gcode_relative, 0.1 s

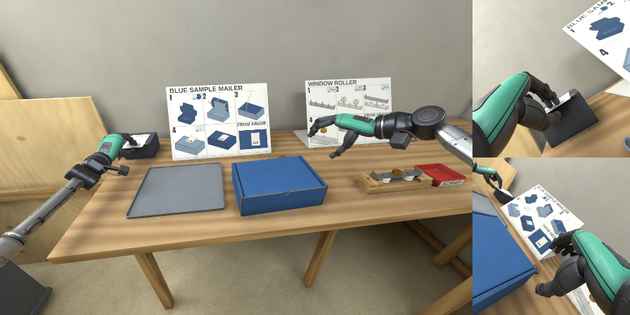R 668 -207 155, 34 40 -85, 54 66 52, 72, tips 15 3 125, 21 90 126, 4 90 125, -13 91 122, -27 92 108. L 748 473 78, 83 2 -55, -55 -2 -83, 11, tips 15 -31 124, 24 -56 126, 6 -57 125, -10 -41 66, -22 -39 60. Base. Head 5 24. Camera 161 8 422, 84 8 -54, 9 -100 -1

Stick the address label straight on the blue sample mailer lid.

T1 G91 G1 X0.0 Y0.0 Z0.0 A0.0 B0.0 C0.0 S71.8
T2 G91 G1 X0.0 Y0.0 Z0.0 A0.0 B0.0 C0.0 S2.9
T2 M100 (thumb) 0.0 -1.2 0.0
T2 M100 (index) 0.2 -3.8 -0.7
T2 M100 (middle) 0.0 1.6 0.0
